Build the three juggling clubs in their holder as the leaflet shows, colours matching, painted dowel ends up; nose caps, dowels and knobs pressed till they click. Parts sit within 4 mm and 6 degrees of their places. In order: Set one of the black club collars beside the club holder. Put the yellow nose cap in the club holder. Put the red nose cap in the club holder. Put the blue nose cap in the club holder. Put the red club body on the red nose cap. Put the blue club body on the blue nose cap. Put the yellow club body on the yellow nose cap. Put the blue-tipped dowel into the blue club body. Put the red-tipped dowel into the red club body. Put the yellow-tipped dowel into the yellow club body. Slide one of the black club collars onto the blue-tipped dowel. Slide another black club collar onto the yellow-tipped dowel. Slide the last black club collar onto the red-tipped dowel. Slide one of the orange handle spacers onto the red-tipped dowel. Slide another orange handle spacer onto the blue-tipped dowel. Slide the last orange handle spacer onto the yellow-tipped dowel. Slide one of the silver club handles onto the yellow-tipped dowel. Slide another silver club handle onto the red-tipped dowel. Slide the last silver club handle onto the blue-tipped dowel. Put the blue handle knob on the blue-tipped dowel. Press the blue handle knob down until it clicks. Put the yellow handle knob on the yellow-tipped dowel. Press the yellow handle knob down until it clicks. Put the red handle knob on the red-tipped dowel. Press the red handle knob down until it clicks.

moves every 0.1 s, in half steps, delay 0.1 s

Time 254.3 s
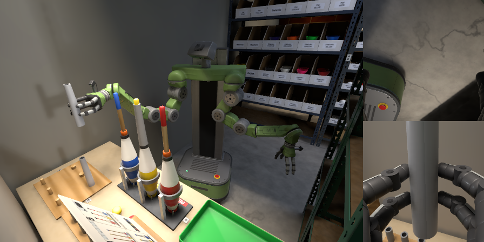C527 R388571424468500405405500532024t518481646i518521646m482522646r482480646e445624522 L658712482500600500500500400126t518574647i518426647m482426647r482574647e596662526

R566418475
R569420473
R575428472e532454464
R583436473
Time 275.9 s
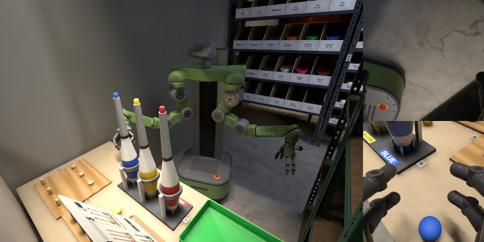C527 R403665483516542410402500482057t518463647i518537646m482537646r482463646e462665561 L658712482500600500500500400126t518574647i518426647m482426647r482574647e597662526

R487538524
R495516509
R499502503
hold
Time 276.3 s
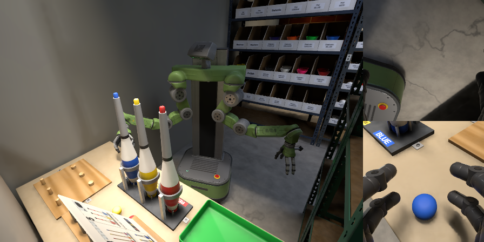C527 R401670486517544412402500482057t518463647i518537646m482537646r482463646e461666562 L658712482500600500500500400126t518574647i518426647m482426647r482574647e597662526

hold
R501516497t500502500i500497500m500497500r500503500
R502536495t500506499i500492499m500492499r500508499
R502542495t500501500i500499500m500499500r500501500
R502538495501500502500t500505500i500494500m500494500r500506500
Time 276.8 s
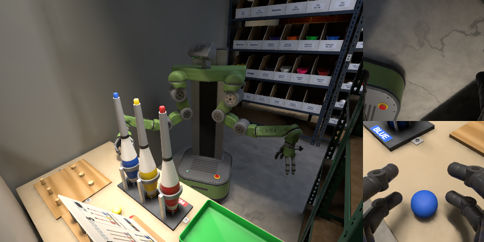C527 R401676485517544412402500482049t518467646i518532646m482532646r482468646e462668562 L658712482500600500500500400126t518574647i518426647m482426647r482574647e597662526

R503530496t500501501i500500501m500500501r500500501
R504520498t500503500i500495500m500495500r500505500
R502510499t500502500i500499500m500499500r500501500
Rt500505500i500496500m500495500r500505500
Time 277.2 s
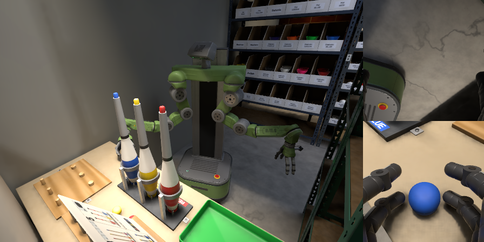C527 R402681484516544412402500482044t518470647i518530646m482530646r482470646e463669562 L658712482500600500500500400126t518574647i518426647m482426647r482574647e597662526

Rt500505500i500496500m500495500r500505500
Rt500505500
R501500502t500504500i500496500m500496500r500504500
Rt500502500i500498500
Rt500504499i500494499m500492498r500508498
